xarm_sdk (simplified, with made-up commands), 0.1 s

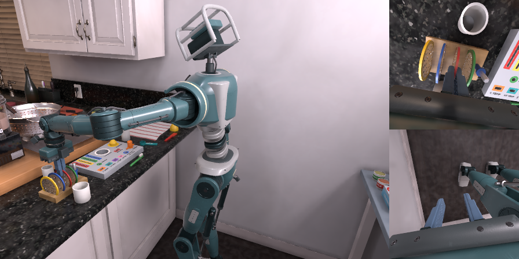R 3 -334 478, -8 26 -96, -21 94 28, 40. L 459 483 998, 1 -1 -100, 0 -100 1, 3. Base. Camera -352 1055 1529, 36 -86 -37, -92 -40 2
right.set_servo_cartesian([2.9, -334.4, 478.2, 164.0, -0.9, -166.9])
right.set_gripper_position(312)
left.set_servo_cartesian([458.9, 482.7, 998.2, 179.6, -0.5, 0.3])
left.set_gripper_position(22)
base.move(0.0, 0.0, 0.0)

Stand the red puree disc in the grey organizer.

left.set_servo_cartesian([458.9, 482.8, 1012.2, 179.5, -0.5, 0.3])
left.set_gripper_position(1)
base.move(-0.2, 0.0, 0.0)
